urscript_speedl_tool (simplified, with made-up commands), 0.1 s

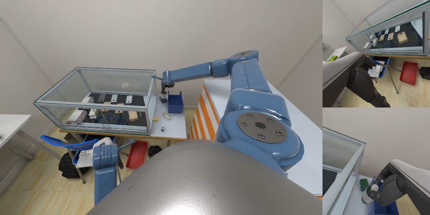R 24 664 888, -18 97 15, 32 -9 94, 9, tips 21 45 176, 23 87 178, 9 63 90, -14 60 80, -31 60 73. L -275 680 280, 0 100 0, 69 0 -72, 136, tips 21 15 175, 30 -148 177, 6 -149 178, -18 -150 173, -40 -147 146. Camera 937, 0 71 70, 100 0 0

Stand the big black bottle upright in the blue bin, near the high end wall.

right: speedl(in_tool([-0.157, 0.081, -0.069, -0.12, -0.03, 0.58]), a=5)
right: rq_move(255)
right: set_thumb([0.000, 0.000, 0.000])
right: set_index([0.000, 0.000, 0.000])
right: set_middle([0.000, 0.000, 0.000])
right: set_ring([0.000, 0.000, 0.000])
right: set_little([0.000, 0.000, 0.000])
left: speedl(in_tool([-0.001, 0.000, 0.000, 0.00, 0.00, 0.00]), a=5)
left: rq_move(0)
left: set_thumb([0.000, 0.000, 0.000])
left: set_index([0.000, 0.000, 0.000])
left: set_middle([0.000, 0.000, 0.000])
left: set_ring([0.000, 0.000, 0.000])
left: set_little([0.000, 0.000, 0.000])
